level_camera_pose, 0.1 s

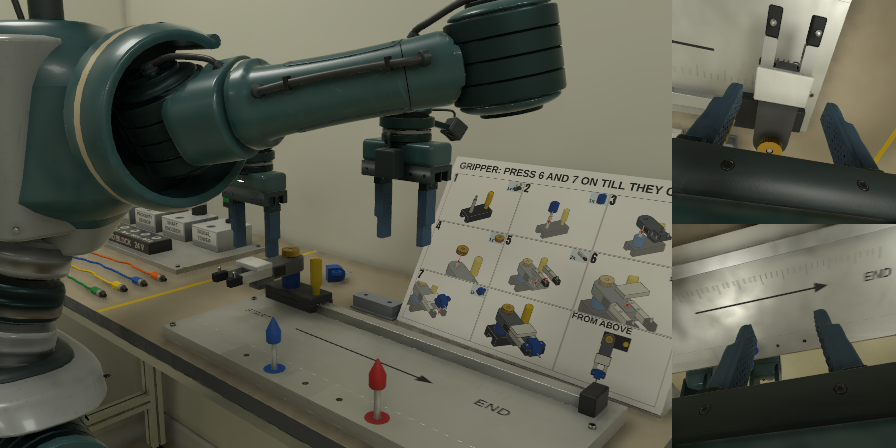R 89 207 813, -1 100 -1, 73 0 -68, 55. L -130 272 992, 0 100 0, -70 0 71, 74. Base. Camera 388, 0 23 97, 100 0 0
R522552453499600499573500432055 L467568498500600500430500571074 B500500500

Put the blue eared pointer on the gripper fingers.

L472565506500600500435500576074
